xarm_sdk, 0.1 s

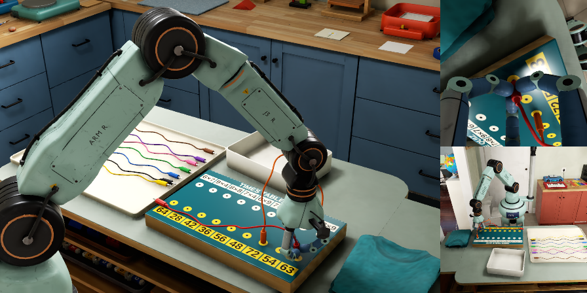R 397 -293 856, 1 0 -100, -46 89 -1, 8, tips 0 -9 128, 12 4 130, -13 5 131. Base. Camera -496 -724 1669, 71 50 -49, 57 -82 -2
arm.set_servo_cartesian([396.6, -292.8, 856.2, -179.7, 0.3, -152.8])
arm.set_gripper_position(49)
arm.move_thumb(0.0, -9.1, 128.5)
arm.move_index(12.4, 4.5, 130.5)
arm.move_middle(-13.0, 5.1, 131.2)
base.move(0.0, 0.0, 0.0)

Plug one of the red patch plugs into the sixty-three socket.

arm.set_servo_cartesian([396.7, -292.8, 845.6, -179.9, 0.2, -152.9])
arm.set_gripper_position(0)
arm.move_thumb(0.0, 2.5, 119.6)
arm.move_index(-11.5, -6.0, 109.4)
arm.move_middle(11.1, -6.3, 109.1)
base.move(0.1, -0.1, 0.0)
